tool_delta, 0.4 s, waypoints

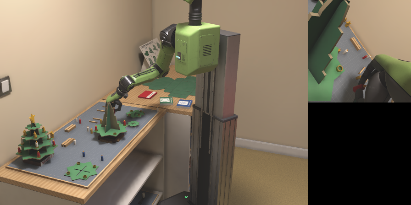R -250 831 1878, 6 97 22, -99 4 11, 2, tips 17 34 107, 19 56 108, 7 45 64, -10 42 58. Base. Camera 949, 0 38 92, 100 1 0

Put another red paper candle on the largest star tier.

R499500500500500500498t500502499i501496498r500499501 B500500511
